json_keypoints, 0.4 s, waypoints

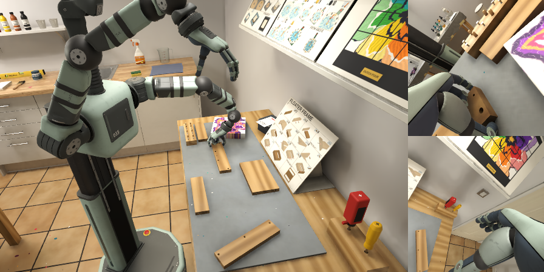R 554 -66 607, 0 0 -100, 100 0 0, 81, tips 13 -10 103, 18 89 104, 3 90 105, -11 90 102. L 354 448 17, 0 0 -100, 87 50 0, 41, tips 13 -3 100, 13 -76 101, 5 -38 53, -9 -36 47. Base. Camera 771 -665 816, -34 78 -53, 93 37 -7
{"right": {"points": [554.1, -66.2, 727.3, 503.5, -66.5, 607.4, 604.1, -66.5, 607.2], "thumb": [12.5, -10.3, 103.3], "index": [17.8, 89.0, 104.3], "middle": [3.3, 89.6, 105.3], "ring": [-10.6, 89.9, 102.2]}, "left": {"points": [354.4, 447.2, 137.3, 380.4, 462.6, 17.2, 327.7, 432.4, 17.3], "thumb": [12.5, -3.4, 100.3], "index": [12.8, -76.0, 100.8], "middle": [5.2, -37.5, 52.7], "ring": [-8.6, -35.6, 47.1]}, "base": [0.0, 0.0, 0.000]}

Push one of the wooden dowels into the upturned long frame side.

{"right": {"points": [554.0, -66.4, 727.1, 503.6, -66.5, 607.1, 604.2, -66.5, 607.0]}, "left": {"points": [354.3, 447.2, 140.6, 380.6, 463.2, 20.5, 326.5, 432.0, 20.7], "thumb": [12.6, -1.1, 100.4], "index": [12.8, -76.3, 101.1], "middle": [5.2, -36.5, 61.1], "ring": [-8.5, -34.0, 53.6]}}
